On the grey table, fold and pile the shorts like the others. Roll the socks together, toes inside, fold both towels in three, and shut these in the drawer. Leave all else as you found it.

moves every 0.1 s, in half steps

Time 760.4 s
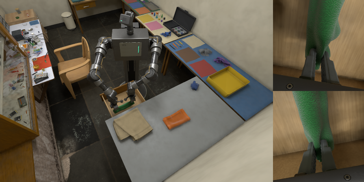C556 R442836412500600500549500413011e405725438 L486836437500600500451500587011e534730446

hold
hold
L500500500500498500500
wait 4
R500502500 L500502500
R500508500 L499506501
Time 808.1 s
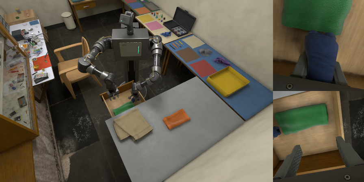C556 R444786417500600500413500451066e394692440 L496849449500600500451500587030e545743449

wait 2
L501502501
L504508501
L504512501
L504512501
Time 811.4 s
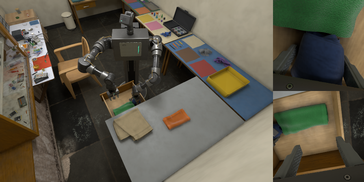C556 R444786417500600500413500451066e394692440 L498860451501600500451500587089e544751453

hold
hold
hold
hold
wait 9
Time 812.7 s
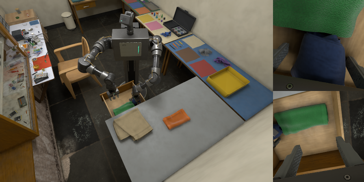C556 R444786417500600500413500451066e394692440 L498861451501600500451500587110e544751453

L500490500
L499478501
L499466501
L499458504
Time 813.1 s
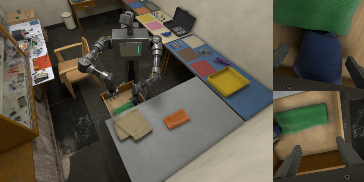C556 R444786417500600500413500451066e394692440 L498856451500600500451501587110e545748452

L499452501
L499450501501500501500
L499452501
L497452500
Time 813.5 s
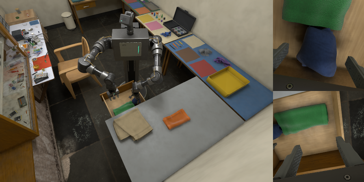C556 R444786417500600500413500451066e394692440 L498846451500600500451500587110e548742449

L499452499
L499454499
L499460499
L499472499
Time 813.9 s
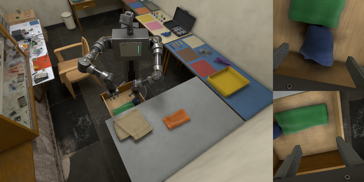C556 R444786417500600500413500451066e394692440 L497837451500600500451500587110e549736447

L499484499
hold
hold
hold
R507502498500504500482 L500480500500498500460
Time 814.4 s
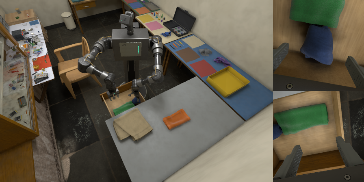C556 R444786417500600500413500451066e394692440 L497836451500600500451500587110e549735446

R513504495500508500500 L500454500500494500460
R521506492500512500500 L500428497499490499460e505448486
R525508488500516500500 L498414496500488500460e504436484
R528508488500518500500 L498412493500486500467
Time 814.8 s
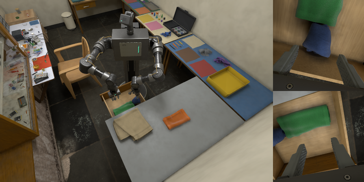C556 R448787416500600500409500458048e397694439 L497823450500600500446500584069e550726444

R525508488500516500500 L500422492500484500500
R524506489500514500500 L502434489500480500500e503438491
R521506489499512499500 L504442484500474500500e501434493
R520506491499512499500 L508448477501470499500e504444496
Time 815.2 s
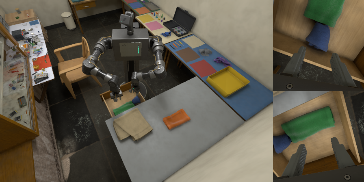C556 R453789414500600501405500467048e402696437 L497809448500600499435500576048e551713442

R520506491500512500500 L512450470501468499500
R518506492500512500500 L516456463500468500500
R518506492500512500500 L518460457500468500500
R517506491500512500500 L520468456500468500500e518464501
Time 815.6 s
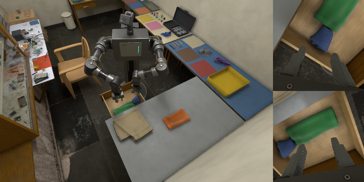C556 R457790412500600500403500475048e406697437 L500800441500600500419500559048e555706442

R515504492500510500500 L520474456500468500500e511462502
R515504492499510501500 L520480456500468500500e511472502
R518504492499512501500 L520484453500468500500e516484501
R520506491500512500500 L522488450500470500500
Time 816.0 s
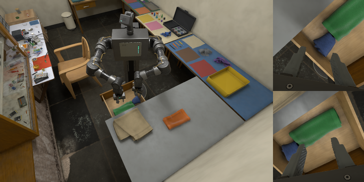C556 R460791410500600500401500483048e410699436 L504795432500600500408500540048e558700442

R520506491500512500500 L524492448500470500500
R520508491500512500500 L524494445500468500500
R518506490499512499500 L525494444499468499500
R520506491499512499500 L528494441499470499500
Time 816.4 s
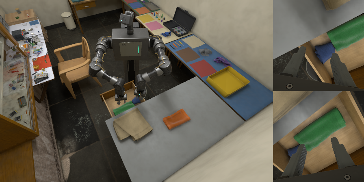C556 R463792409500600500400500491048e415700436 L509794422500600500402500521048e560700442

R518504492500512500500 L528496438500470500500
R515504492500510500500 L525498447500474500500
R513504495500506500500 L519500460500482500500
R506502497500504500500 L509500478499490499500
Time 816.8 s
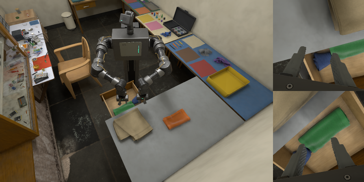C556 R467793407500600500400500498048e418702435 L514794410500600501400500501048e560701442

hold
hold
hold
hold
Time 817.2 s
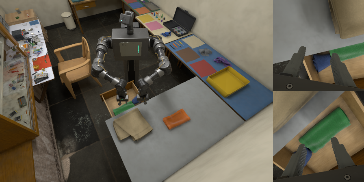C556 R467793407500600500400500499048e418702435 L515794409501600500400501499048e560701442

B500500502
B500500507
B500500514
B500500522
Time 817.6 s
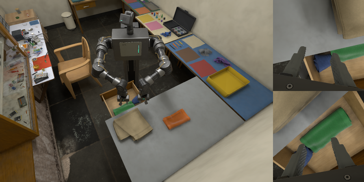C556 R470793406500600500400500497048e421702434 L517794410501600500400501497048e562701444

R504500501 L504500501 B500500529
B500500536
B500500543
B500500549
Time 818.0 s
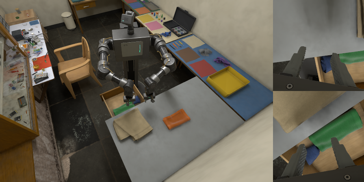C556 R486794406500600500401500487048e434702428 L533794414501600500401501487048e573701453

L501498501 B500500555
B500500559
R501498501 B500500566
L501500501 B500500569
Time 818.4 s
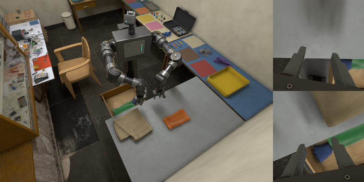C556 R512794409500600500405500469048e457702421 L557793426501600500405501469048e589701471

B500500573
R501500501 L501500501 B500500576
B500500579
B500500581
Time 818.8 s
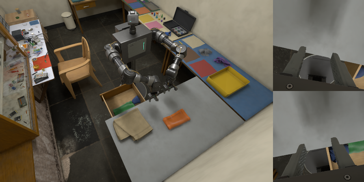C556 R544793419500600500415500448048e488702419 L584794446501600500415501448048e605701497

B500500583
B500500584
B500500583
B500500582
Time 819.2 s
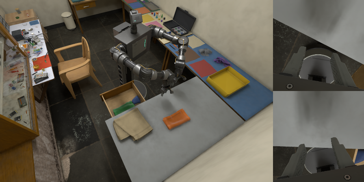C556 R576794439500600500431500428048e521702424 L607794475501600501431501428048e615701530

B500500581
B500500579
B500500577
B500500573
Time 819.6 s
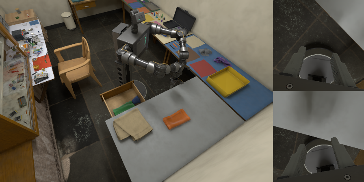C556 R600794464500600500450500413048e550702437 L622794507500600501450501413048e616701562

B500500568
B500500564
B500500559
B501500554
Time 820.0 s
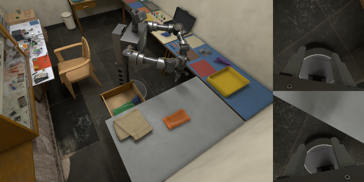C556 R615793489500600500468500405048e572702452 L628794535500600501468501405048e611701588

B501500548
R500500497 L500500497 B500500542
B499500534
B500500527
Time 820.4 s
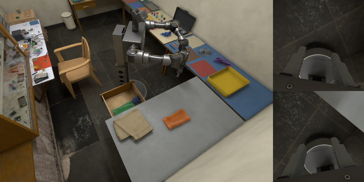C556 R621794505500600500480500402048e584702464 L629794552500600501479501402048e605701604

B500500519
R500500497 L500500497 B500500513
R500500497 L500500497
B502500497
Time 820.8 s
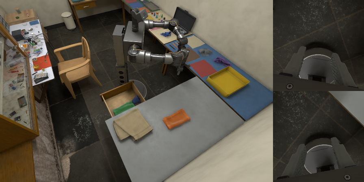C556 R623793512500600500485500401048e587702468 L629794559500600501485501401048e603701609

B506500487
B510499477
R501502496 L503502497 B514499467
L503502494 B518499460
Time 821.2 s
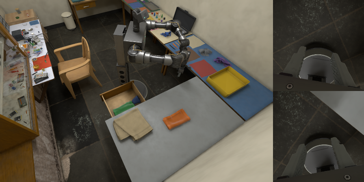C556 R624793502500600500478500402048e586702461 L633793549500600501478501402048e610701600

B522499452
B526498444
R500500497 B529498438
B531498433
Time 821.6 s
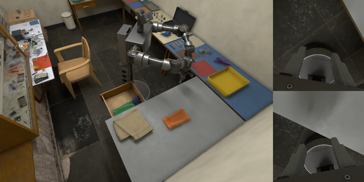C556 R625793477500600500462500407048e580702443 L641793522500600501462501408048e628701575

R500502497 B532498430
L499498499 B534497424
B535497422
R497500497 B536497422
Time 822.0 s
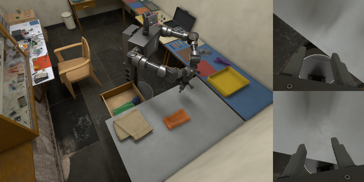C556 R620793447500600500444500417048e567702420 L645793488500600501444501417048e644701539

L499500499 B536497421
B535497422
B534497424
B533497428
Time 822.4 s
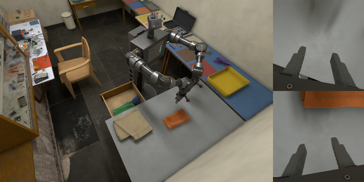C556 R604794410500600500424500435048e548702400 L639794442501600501424501435048e651701497

B530497434
B527498440
R500498503 B525498447
R502498504 L502498504499500501500 B522498453
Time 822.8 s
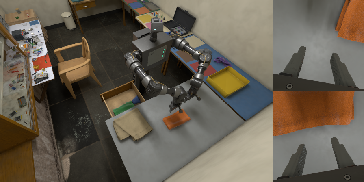C556 R589794389500600500414500449048e530702388 L629794415501600501414501449048e650701463

B517498461
B513499470
B509499479
R502496504 L502498504 B505499487
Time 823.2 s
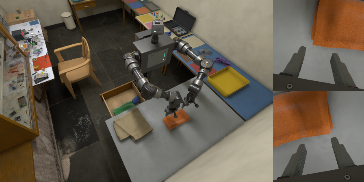C556 R577794377500600501409500459048e521702383 L620794398500600500409500459048e648701447

R503498503
R503498503
hold
hold
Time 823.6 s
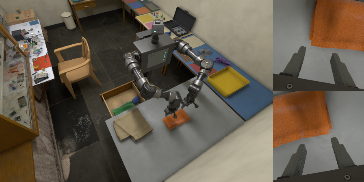C556 R577793377500600500409500459048e521702383 L619793398500600500408500460048e648701446

L500500500
hold
hold
hold
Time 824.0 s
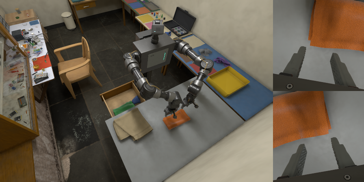C556 R576793376500600500408500460048e520702383 L619794397500600500408500460048e648701446

R501508499 L500508497 B500500500
R501520496 L500520494
R503534491 L500534492
R504542490 L500542489
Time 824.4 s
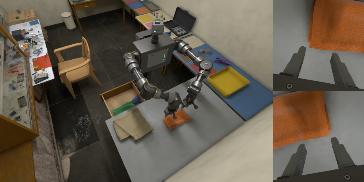C556 R576797376500600500408500460048e521704384 L619797396500600500408500460048e646704445

R505546491 L498544490
R503548494 L500546494
R501546496 L501546496
R501546499 L500548497
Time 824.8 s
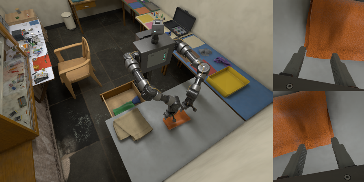C556 R577805374500600500408500460048e523711385 L619805395500600500408500460048e644710444

R501546499 L499546499
R500546500 L500546500
R500538500 L501538501
R500528500 L500528500
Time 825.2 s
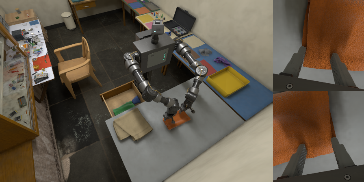C556 R577815374500600501408500460048e525717386 L619815395500600500408500460048e641717443

hold
L499506501
R500500500
hold
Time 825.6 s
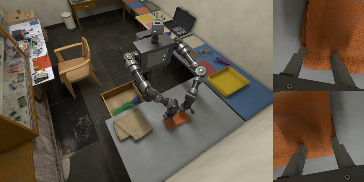C556 R577817374500600500408500460048e525718387 L619817395500600500408500460048e641718443

hold
hold
R500498500 L500498497500498500500
R501496499 L498496496
R503496500 L496498496
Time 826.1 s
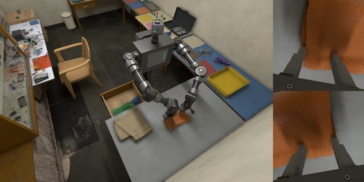C556 R577817374500600500408500460048e525718387 L619817394500600500409500459048e641718443

R504498501 L493500496
R504502501 L494502497
R503504500 L497506497
R501504501
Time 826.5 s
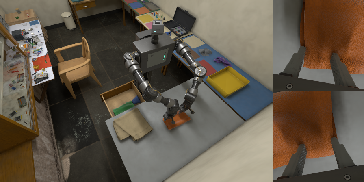C556 R578817374500600500408500460048e526719387 L618817394500600500409500459048e640718443

R500502500497498500500
hold
R500500500500500500500
hold
